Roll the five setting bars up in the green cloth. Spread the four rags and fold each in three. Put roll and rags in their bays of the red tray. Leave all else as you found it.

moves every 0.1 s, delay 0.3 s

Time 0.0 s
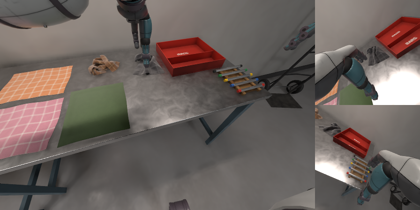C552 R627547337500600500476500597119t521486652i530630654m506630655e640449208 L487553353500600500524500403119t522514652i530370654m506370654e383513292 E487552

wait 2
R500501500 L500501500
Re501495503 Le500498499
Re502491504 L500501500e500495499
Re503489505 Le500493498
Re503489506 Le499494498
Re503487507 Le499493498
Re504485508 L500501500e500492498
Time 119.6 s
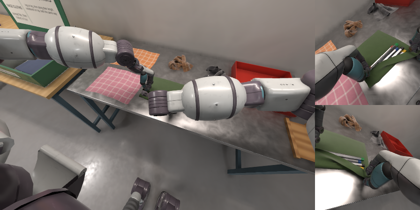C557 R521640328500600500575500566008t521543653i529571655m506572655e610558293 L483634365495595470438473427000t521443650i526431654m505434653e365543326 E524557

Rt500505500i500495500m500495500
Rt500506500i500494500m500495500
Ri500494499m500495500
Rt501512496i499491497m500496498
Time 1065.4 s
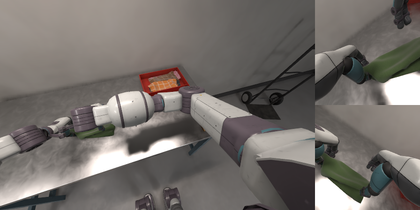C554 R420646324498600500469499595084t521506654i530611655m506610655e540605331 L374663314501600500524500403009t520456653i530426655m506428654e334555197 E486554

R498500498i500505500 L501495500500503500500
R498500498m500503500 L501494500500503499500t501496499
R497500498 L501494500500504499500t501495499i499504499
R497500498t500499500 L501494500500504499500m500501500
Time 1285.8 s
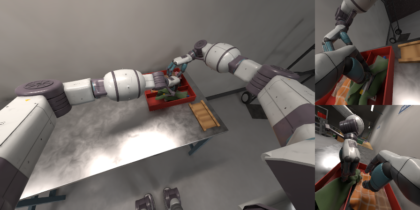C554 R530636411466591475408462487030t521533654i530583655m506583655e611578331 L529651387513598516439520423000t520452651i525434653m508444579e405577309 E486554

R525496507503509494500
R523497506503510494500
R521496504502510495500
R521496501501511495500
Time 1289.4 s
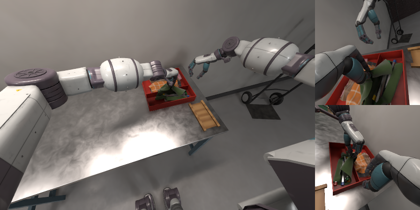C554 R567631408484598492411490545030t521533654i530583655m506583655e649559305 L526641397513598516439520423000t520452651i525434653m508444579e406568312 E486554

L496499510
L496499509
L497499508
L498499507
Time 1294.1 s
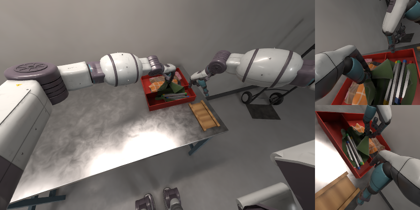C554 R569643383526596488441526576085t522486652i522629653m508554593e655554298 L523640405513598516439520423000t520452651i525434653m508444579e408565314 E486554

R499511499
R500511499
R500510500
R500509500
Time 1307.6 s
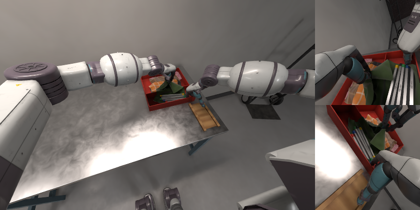C554 R565656370532593481445534576085t522486652i522629653m508555593e653558300 L523640405513598516439520423000t520452651i525434653m508444579e408565314 E486554

R505497502
R503495502
R501491503
R501487503
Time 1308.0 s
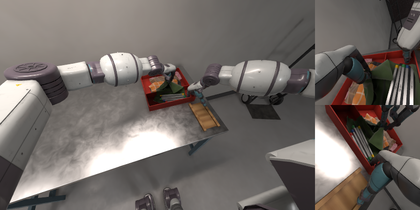C554 R568656371531593481445534576085t522486652i522629653m508555593e654557299 L523640405513598516439520423000t520452651i525434653m508444579e408565314 E486554

R501485503
R501484503
R500484503
R500486503
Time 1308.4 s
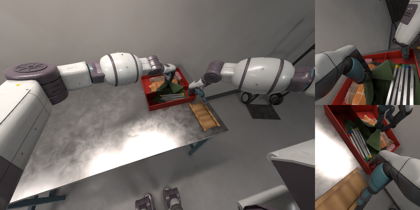C554 R568652372531593481445534576085t522486652i522629653m508555593e654556298 L523640405513598516439520423000t520452651i525434653m508444579e408565314 E486554

R500490502
R501495501
hold
R500500500
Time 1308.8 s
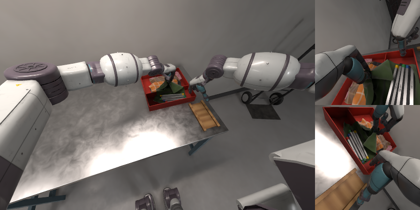C554 R568646373531593482445534576085t522486652i522629653m508555593e655554298 L523640405513598516439520423000t520452651i525434653m508444579e408565314 E486554

hold
Rt500502501i500498501
R498499500500498501500t500505501i500495501 L500500500500501500500
R495499500500495502500t500508501i500492501 L500500500500502500500
R493498500499493503500t500510501i500491501 L499501501499502500500
R492498500499491504500t500512501i500490501 L499502501499503500500
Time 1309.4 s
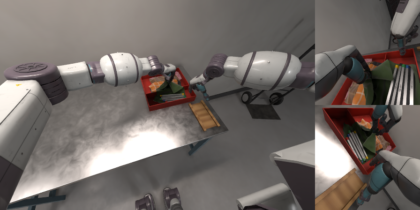C554 R569644373531593481445534576085t522486652i522629653m508555593e655554297 L523640405513598516439520423000t520452651i525434653m508444579e408565314 E486554

R491497500499490505500i500490500 L499502501499503500500
R490497500499489506500i499489500 L499502500499504499500
R489496500499488507500t499502498i499489500 L500502500498505499500
R488497500499487507500t499504499i499489500e499497502 L499502500498505500500
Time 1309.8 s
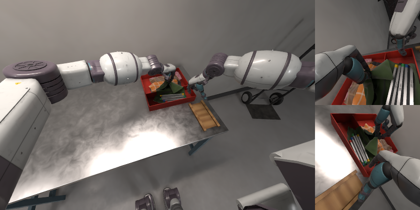C554 R566643373529594484436532570069t522497654i522618655m508555593e655554298 L522640406513598515437520425000t520452651i525434653m508444579e408563314 E486554

R487497500499487507500t499508499i500489500 L499502501498505500500
R487497501498487507500t500510500i501489500 L499502501498505500500e504493503
R487498500498486506500t500511500i501489500 L500503501498505499500
R487498500499486506500t500511500i501489500 L500502501499506499500e503498501
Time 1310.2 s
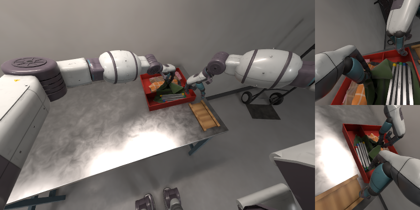C554 R561642373524596487423527558055t521504653i521604655m508555593e655554298 L522641406514598512432518429000t520452652i525434653m508444579e409561315 E486554

R486499500499487506500t500511500i500495500 L499502500499506500500
R486498500498488506500t500510500i500495500 L499501501498506500500
R486500500498488505500t500510500 L499503500497506500500
R486501501498487505500t501501500i501495500m500500499 L499504501498506499500
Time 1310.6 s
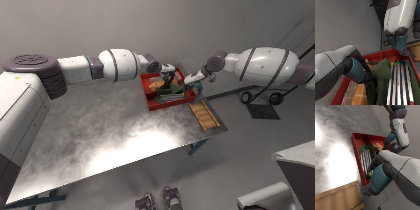C554 R556641374518598490412521543039t521515653i522592655m508555593e653554300 L522642406516598508428517433000t520452652i525434653m508444579e410559316 E486554

R484502501497487505500t501511498i502485497m500500497 L499501502499506499500
R483502502496486505500t500501500i500499500m500500499 L499503501498506499500
R482502502496485505500t500501500i500501500m500500501 L500502501498506500500
R482503502496485504500t500499501i499508502 L499503501498506500500e506508500
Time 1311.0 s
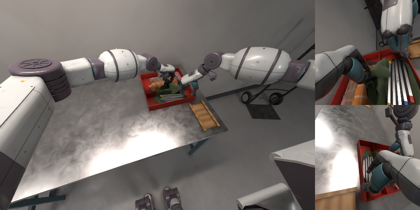C554 R550641374512599491404514525023t521527653i522586655m509555593e650557304 L522643406516599505422516439000t520452652i525434653m508444579e411563316 E486554

R482504501495486504500 L500502501498506500500
R481504502495486504500t500501500i499503500 L499502501498505500500
R482504502496487504500e479508519 L500502501498505499500
R483504502496488503500 L499502500499505499500
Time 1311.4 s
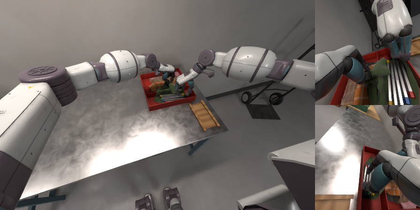C554 R542642374507599488400508504019t521529653i523582654m509554592e644561310 L522644406517598501417515446000t520452652i525434653m508444579e413568315 E486554

R485504501497489502500 L499502501499505500500
R486506500497491502500 L500502501499505500500
R488506500498494501500 L500502501498504500500
R491506500498496501500 L500502500499503500500
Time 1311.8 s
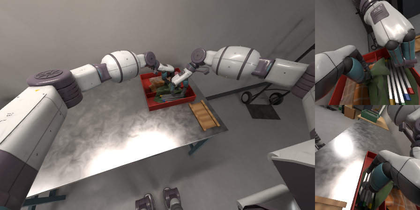C554 R534643375504598483402501482020t522530653i522586655m509555593e635565318 L521645406518598497413514453000t520452652i525434653m508444579e416572315 E486554

R493507499 L500501500499503500500
R494509498 L500501500499503500500
R495511498 L500500501499502500500
R496513499 L500500501500502500500
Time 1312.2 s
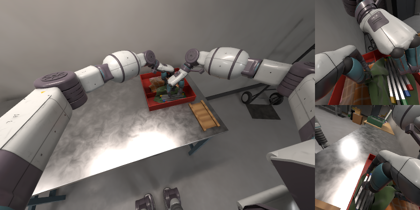C554 R529646375504598480404498472020t522530653i522586655m509555593e629569322 L521646406518598494410514458000t520452651i525434653m508444579e419574315 E486554

R497514498 L500501500
R497514498
R497511499
R498508499
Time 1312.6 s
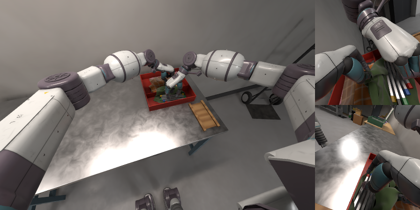C554 R527650374504598479404498472020t522530653i522586655m509555593e627571323 L521646407518598492409513461000t520452651i525434653m508444579e421575315 E486554

R499504499
hold
hold
hold
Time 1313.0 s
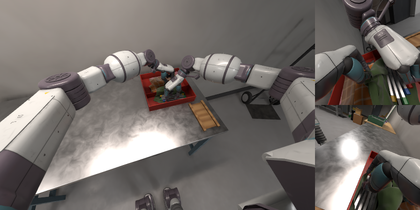C554 R525655374504598479404498472020t522530653i522586655m509555593e626573323 L521647406518598492409513462000t520452651i525434653m508444579e421575315 E486554

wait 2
R500501500
R500503499
R501505499e500498501
R501506499
R501506499
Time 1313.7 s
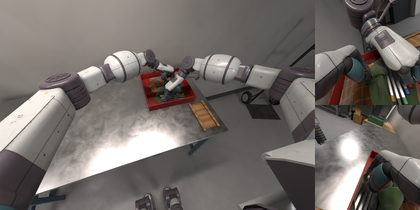C554 R525656374504598479404498472020t522530653i522586655m509555593e626574323 L521647407518598492409513462000t520452651i525434653m508444579e421575315 E486554

R501506498
R501505499
R501504500
R501505500
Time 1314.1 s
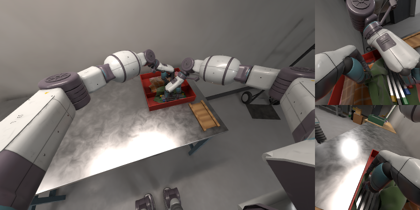C554 R526658373504598479404498472020t522530653i522586655m509555593e626574323 L521647406518598492409513462000t520452651i525434653m508444579e421575315 E486554

hold
R501506500
R501507500t499499501
R502507500
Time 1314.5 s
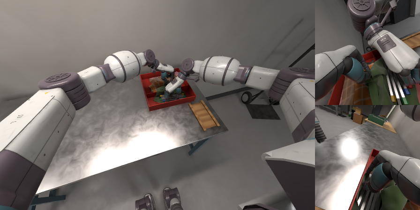C554 R526659373504598480404499472019t522531653i522586655m509555593e626574323 L521647407518598492409513462000t520452651i525434653m508444579e421575316 E486554

R502508500t499498501
hold
R502509501t498496501
hold
R503509502
